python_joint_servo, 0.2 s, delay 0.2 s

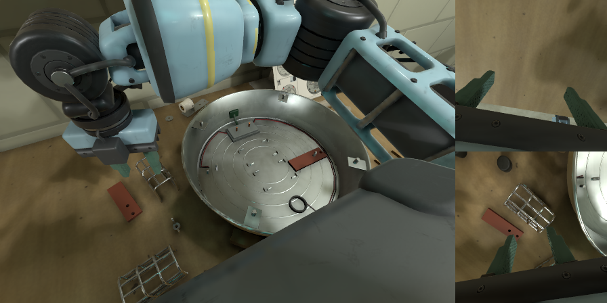R joints 130 9 -89 97 -80 91 -73, 440 31 115, 1 0 -100, -32 -95 0, 48. L joints 42 100 3 128 108 -96 38, 342 412 149, 0 -1 -100, 0 -100 1, 110. Torso joints 378. Base. Head -26 52. Camera 193 -33 413, 56 -27 -78, -43 -90 0
right.servo_j([2.265, 0.159, -1.555, 1.686, -1.388, 1.592, -1.280])
right.gripper.move(0.048)
left.servo_j([0.730, 1.748, 0.059, 2.233, 1.891, -1.677, 0.668])
left.gripper.move(0.110)
torso.move(0.378)
base.move(0.000, 0.000, 0.000)
head.move(-0.449, 0.902)

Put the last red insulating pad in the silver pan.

right.servo_j([2.190, -0.011, -1.564, 1.499, -1.473, 1.576, -1.891])
head.move(-0.447, 0.902)
